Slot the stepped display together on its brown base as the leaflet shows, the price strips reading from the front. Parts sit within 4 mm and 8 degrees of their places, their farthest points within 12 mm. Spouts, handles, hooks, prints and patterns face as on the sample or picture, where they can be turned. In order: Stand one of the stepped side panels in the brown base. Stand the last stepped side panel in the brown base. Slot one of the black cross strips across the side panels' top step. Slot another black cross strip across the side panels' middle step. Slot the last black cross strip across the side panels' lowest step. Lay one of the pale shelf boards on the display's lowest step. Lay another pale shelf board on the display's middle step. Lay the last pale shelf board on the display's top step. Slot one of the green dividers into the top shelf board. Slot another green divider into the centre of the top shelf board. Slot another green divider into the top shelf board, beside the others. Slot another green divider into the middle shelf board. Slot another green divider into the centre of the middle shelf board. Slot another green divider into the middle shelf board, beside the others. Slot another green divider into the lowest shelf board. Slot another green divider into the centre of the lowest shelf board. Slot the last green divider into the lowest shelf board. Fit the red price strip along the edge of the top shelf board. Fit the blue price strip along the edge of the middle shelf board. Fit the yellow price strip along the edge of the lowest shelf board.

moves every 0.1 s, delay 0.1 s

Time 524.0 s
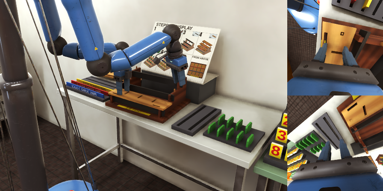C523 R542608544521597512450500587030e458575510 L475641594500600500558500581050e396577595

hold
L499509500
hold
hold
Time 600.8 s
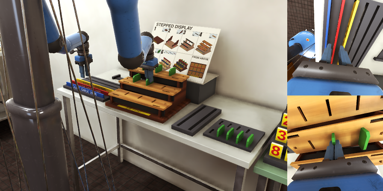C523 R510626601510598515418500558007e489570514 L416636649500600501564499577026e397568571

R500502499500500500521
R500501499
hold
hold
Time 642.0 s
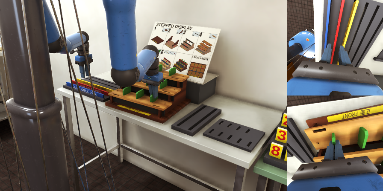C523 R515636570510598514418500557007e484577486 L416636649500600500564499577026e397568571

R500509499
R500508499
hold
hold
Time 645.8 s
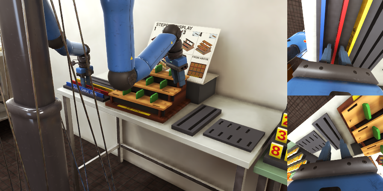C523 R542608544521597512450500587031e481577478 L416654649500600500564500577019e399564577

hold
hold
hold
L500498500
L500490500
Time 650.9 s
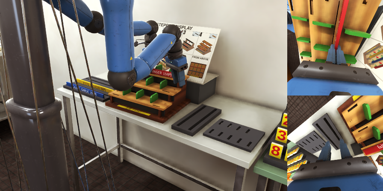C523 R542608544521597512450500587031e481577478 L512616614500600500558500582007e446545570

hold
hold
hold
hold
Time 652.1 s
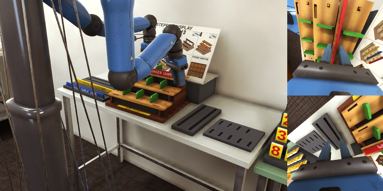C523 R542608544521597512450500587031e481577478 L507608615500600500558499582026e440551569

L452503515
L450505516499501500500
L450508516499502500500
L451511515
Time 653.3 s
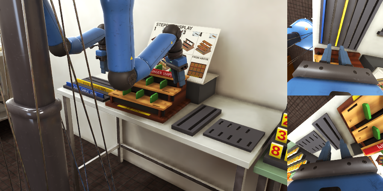C523 R542608544521597512450500587031e481577478 L444626632500600500562500579026e404571562

L455522514500501501500
L455522514
L457520514501501500500
L461518512501501500500
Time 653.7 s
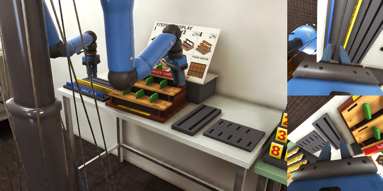C523 R542608544521597512450500587031e481577478 L423636638500600499563501578026e397572562

L469516509
L477514507
L486513505
L494511502
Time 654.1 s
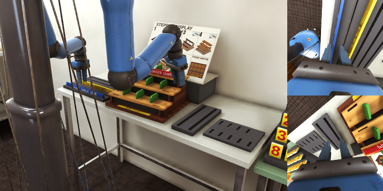C523 R541608544521597512450500587031e481577478 L411643641500600500563500577026e394571564

L499508501500501500500
L500504500
L500502500
hold
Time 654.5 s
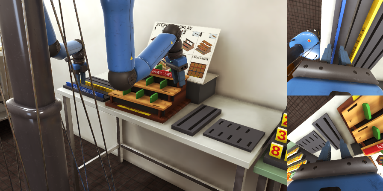C523 R542608544521597512450500587031e481577478 L410646641500600500564500577026e394571565

hold
hold
L500508499
L500516499
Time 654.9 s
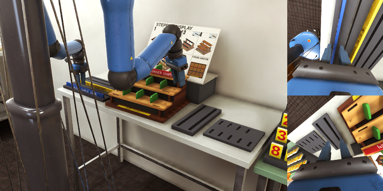C523 R542608544521597512450500587031e481577478 L410648641500600500564500577026e394571565

L500517500
L500513500
L500507500
hold
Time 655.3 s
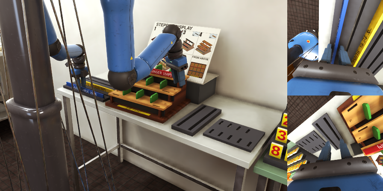C523 R542608544521597512450500587031e481577478 L410654641500600500564500577026e395570567

hold
L500500499500500500474
hold
L500500500
hold
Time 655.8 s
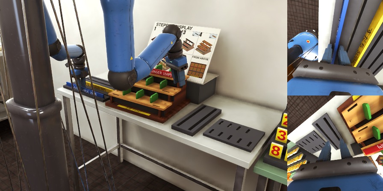C523 R542608544521597512450500587031e481577478 L410654641500600500564500577009e395570567

hold
hold
L500498500
L500490500
L501480499
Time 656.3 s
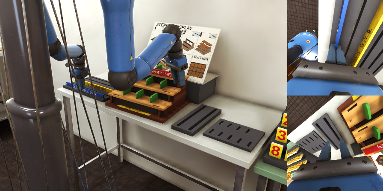C523 R542608544521597512450500587031e481577478 L410653641500600500564500577007e395570566

L507470497500499500500
L515462493500498500500
L525461489500497500500
L533463485499497500500
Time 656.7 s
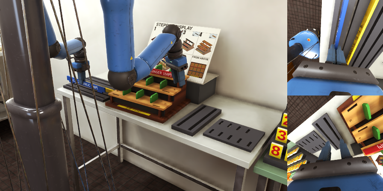C523 R541608544521597512450500587031e481577478 L413641640500600500563500578007e395572563

L538466483499497500500
L540469482500497500500
L542475479500497500500
L543482476
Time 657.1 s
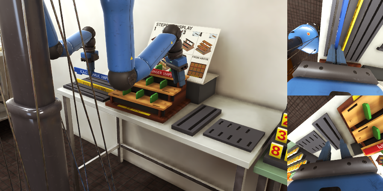C523 R542608544521597512450500587031e481577478 L429626634500600501559500581007e399572559

L545490473
L545496471
L545499471
L546499472
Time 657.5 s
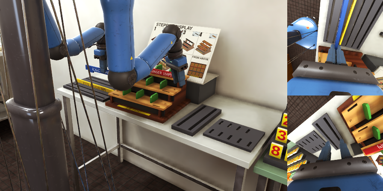C523 R542608544521597512450500587031e481577478 L452621621499600500558500582007e407572556

L546499472
L545500471
L545499471
L544499471
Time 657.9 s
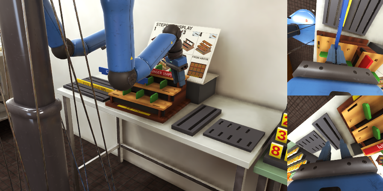C523 R542608544521597512450500587031e481577478 L473621609499600500558500582007e416570556

L543499473
L540499475
L533499479
L525500484
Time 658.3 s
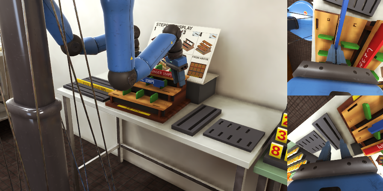C523 R542608544521597512450500587031e481577478 L492620598499600500558500582007e426566555

L516504490
L509507496
L504506499
L502504501
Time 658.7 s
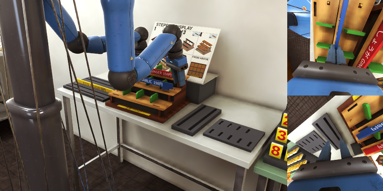C523 R542608544521597512450500587031e481577478 L498622595500600500558500582007e429564555

L500502501
L499500500500499500500
hold
L500500500
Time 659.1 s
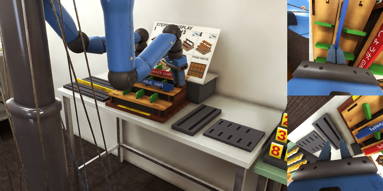C523 R542608544521597512450500587031e481577478 L499623595500600500557500582007e429564555

hold
hold
L500501500
L499503499499500499500
L499505499
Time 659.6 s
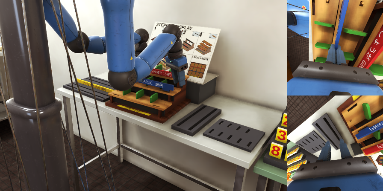C523 R542608544521597512450500587031e481577478 L499624595500600500557500582007e429564556

L500507500
L500508500
L500508500
L500509500
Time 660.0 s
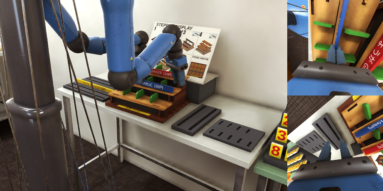C523 R542608544521597512450500587031e481577478 L499627595500600500557500582007e429564556

L500509500
L499509500
hold
hold
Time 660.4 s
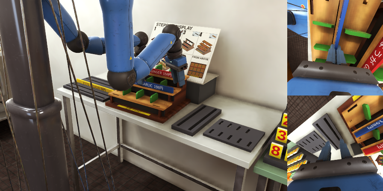C523 R541608543521597512450500587031e481577478 L499627595501600500557500582007e430563556

L499505500
L499502500500500500519
L499501500
hold
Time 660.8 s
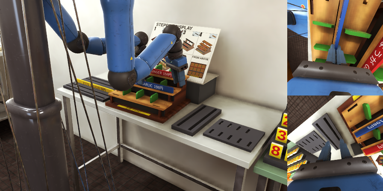C523 R542608544521597512450500587031e481577478 L499627595501600500557500582007e429564556

hold
hold
hold
L500498500
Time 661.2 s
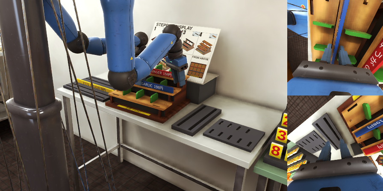C523 R542608544521597512450500587031e481577478 L498628595501600500557500582026e429564556

L500490500
L500481500
L498475501
L493474505
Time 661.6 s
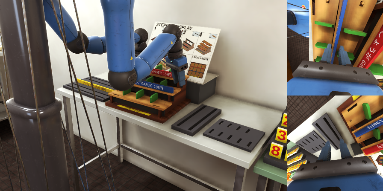C523 R542608544521597512450500587031e481577478 L498622595501600500557500582026e429564555

L482483514
L470495523500501501500
L462502529
L458504533500501500500
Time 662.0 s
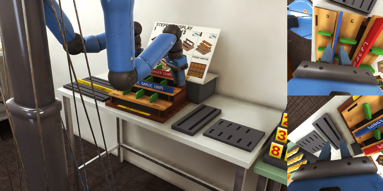C523 R542608544521597512450500587031e481577478 L489616602500600500558500581026e424566556

L458507535500501500500
L459510535500501500500
L461512534500502500500
L461514534
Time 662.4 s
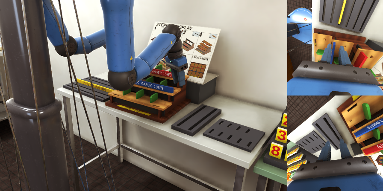C523 R541608544521597512450500587031e481577478 L469620617501600499559500580026e415569559

L462516535501501501500
L463518535501501501500
L463519535
L463519535501501500500
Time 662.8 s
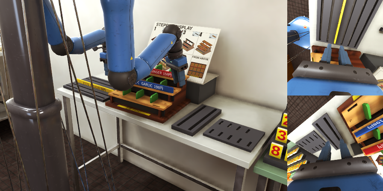C523 R542608544521597512450500587031e481577478 L450629634500600499561500579026e408568566

L462519534501502500500
L463518534
L465517533500501501500
L468517531500501501500
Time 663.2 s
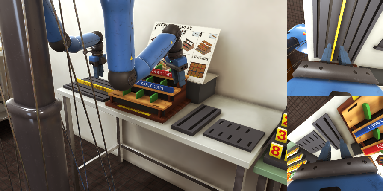C523 R542608544521597512450500587031e481577478 L435636646500600500563500578026e405566572

L473515525501501500500
L479513519
L488512512
L495510505
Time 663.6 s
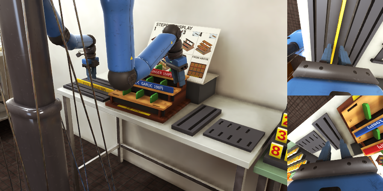C523 R542608544521597512450500587031e481577478 L423643656500600500563500577026e402561582

L498508501
L500505500
L500502500
hold
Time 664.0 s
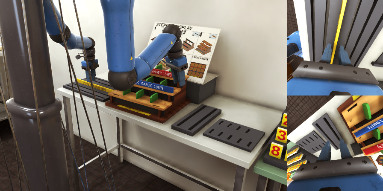C523 R542608544521597512450500587031e481577478 L423646657500600500563500577026e402559585

hold
hold
L500508500
L500516500
L500517500
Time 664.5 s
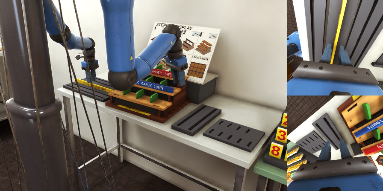C523 R542608544521597512450500587031e481577478 L422648657500600500563500577026e403558586

L500513500
L500507500
hold
hold
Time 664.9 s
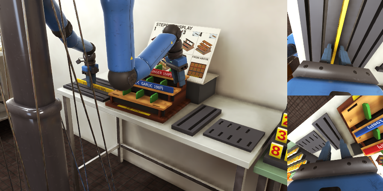C523 R542608544521597512450500587031e481577478 L422654657500600500563500577026e404554591

L500499499500500500474
hold
hold
hold
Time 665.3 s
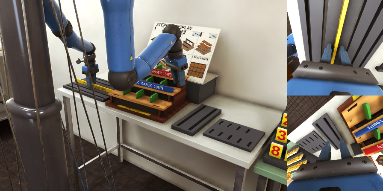C523 R542608544521597512450500587031e481577478 L422653657500600500563500577026e404554590

hold
hold
L500499500
L500491500
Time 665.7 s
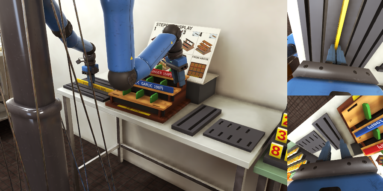C523 R542608544521597512450500587031e481577478 L422653657500600500563500577007e404554590

L500481499
L500474493
L500471484
L499474469500498500500
